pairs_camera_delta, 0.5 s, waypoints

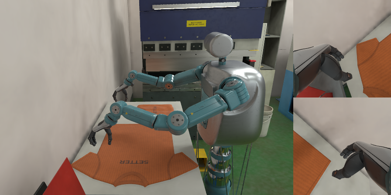R -200 20 1668, 3 94 34, -100 2 5, 60, tips 15 9 125, 21 85 126, 4 85 125. L -228 230 1094, 3 94 34, 100 -1 -6, 60, tips 15 -9 125, 21 -84 126, 4 -85 125. Base. Camera 811, -3 -94 -34

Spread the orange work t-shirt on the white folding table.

R: position x=+5 y=+158 z=+58 rotation rx=-0.3 ry=+0.4 rz=+0.5 grip=-1 thumb thumb_x=+0 thumb_y=+0 thumb_z=+0 index index_x=+0 index_y=+0 index_z=+0 middle middle_x=+0 middle_y=+0 middle_z=+0 | L: position x=+5 y=+157 z=+57 rotation rx=-0.1 ry=+0.1 rz=+0.1 grip=+1 thumb thumb_x=+0 thumb_y=+0 thumb_z=+0 index index_x=+0 index_y=+0 index_z=+0 middle middle_x=+0 middle_y=+0 middle_z=+0
